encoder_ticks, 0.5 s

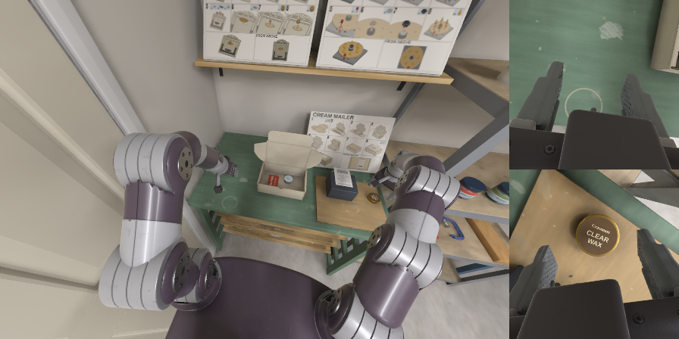R joints 24 57 5 59 -6 48 24, 586 -446 87, 15 -15 -98, -71 -71 0, 82. L joints 10 -8 47 102 28 11 -36, 469 240 162, 50 0 -87, 0 -100 0, 60. Torso joints 713. Base. Camera 19 17 737, 64 15 -75, 23 -97 0
2327,2696,2107,2718,1982,2590,2320,82,2162,1952,2588,3207,2370,2173,1633,60,713,0,0,2048

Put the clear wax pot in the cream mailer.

2329,2744,2129,2704,1977,2533,2326,82,2162,1952,2589,3207,2370,2173,1632,60,713,0,0,2048
